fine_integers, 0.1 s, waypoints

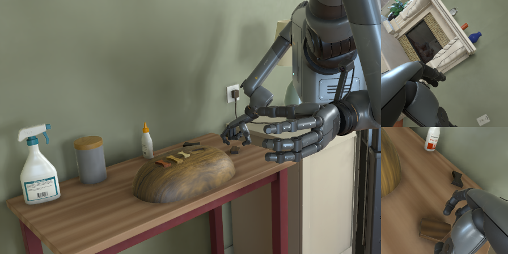R 316 -486 25, 4 20 -98, 92 -39 -4, 31, tips 17 14 109, 27 79 110, 6 44 75, -13 40 67. L 236 511 421, 100 5 3, 5 -100 7, 96, tips 17 13 122, 29 -106 123, 6 -107 125, -18 -107 121. Base. Camera 272 1251 649, 12 -95 -29, -99 -11 -7
31602,-48567,2507,-24937,-16528,-2128,3106,1726,1374,10924,2691,7909,10999,560,4352,7489,-1311,4031,6655,23629,51052,42061,21759,1345,22449,9600,1684,1266,12195,2906,-10596,12349,560,-10689,12459,-1799,-10702,12099,0,0,0

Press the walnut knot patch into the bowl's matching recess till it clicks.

31907,-48036,2205,-24980,-16509,-2066,3112,1731,1322,10993,2688,7915,10993,560,4335,7420,-1329,3989,6584,23562,51079,42081,21758,1343,22452,9600,1683,1265,12195,2905,-10594,12350,560,-10685,12460,-1800,-10705,12098,48,0,-6
